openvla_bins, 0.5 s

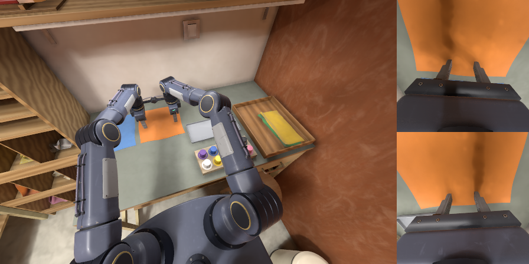R -145 -95 890, 0 60 80, -28 -77 58, 53. L -316 -55 859, 0 60 80, 28 77 -58, 53. Base. Camera 674, 0 -60 -80

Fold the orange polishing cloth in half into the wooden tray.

128 131 132 128 128 128 116 128 132 133 128 128 128 122 128 128 128
